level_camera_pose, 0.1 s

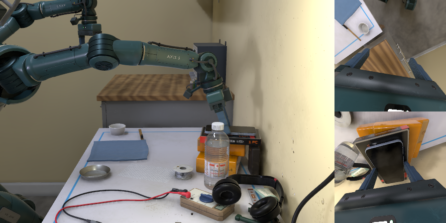R 182 324 1085, 33 94 -7, 16 1 99, 73. L -326 139 1567, 0 100 0, -71 0 70, 110. Camera 456, 0 25 97, 100 1 0
R545581521533594493516501599073 L418535642500600500429500570110

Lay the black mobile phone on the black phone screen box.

R545582521534594493516501599060
